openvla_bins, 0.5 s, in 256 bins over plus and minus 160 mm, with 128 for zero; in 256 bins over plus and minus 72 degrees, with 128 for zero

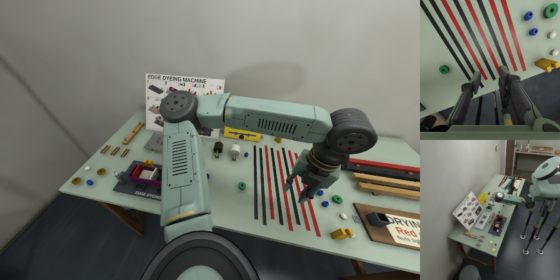R 267 158 458, 0 72 70, 80 42 -43, 36. Base. Camera 552, 0 -72 -70

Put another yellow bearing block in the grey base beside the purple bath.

204 167 89 128 179 178 77 128 128 128
